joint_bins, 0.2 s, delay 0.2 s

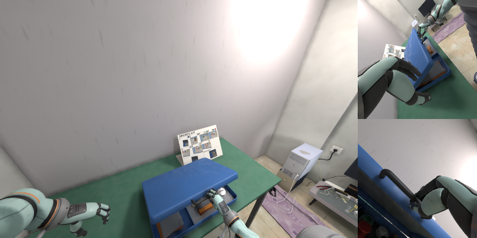R joints -32 5 11 108 -48 23 47, 330 -355 998, 81 -4 -58, 58 -2 81, 0, tips 13 34 103, 17 43 105, 4 41 104. L joints 62 63 -66 121 104 -59 3, 365 94 1148, 0 0 -100, -17 99 0, 40, tips 12 -13 104, 18 -66 105, 3 -66 105. Torso joints 447. Base. Head -29 26. Camera 75 -45 1611, 79 -43 -44, -48 -88 0

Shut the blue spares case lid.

132 120 135 108 129 153 105 0 129 130 128 128 127 128 128 128 128 128 128 128 128 128 128 128 128 128 128 128 128 128 128 128 128 128 128 128 128 128 128 128
